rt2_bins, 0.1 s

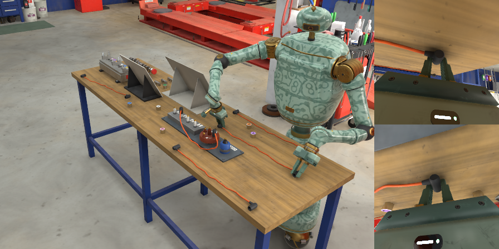R 424 -258 17, -35 1 -94, -1 -100 -1, 21. L 461 312 18, 64 0 -77, 1 100 1, 21. Base. Camera 1689 1106 1038, -52 -70 -48, -80 60 0

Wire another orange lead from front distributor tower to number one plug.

0 128 128 137 128 128 128 255 128 128 136 128 128 128 255 128 128 128
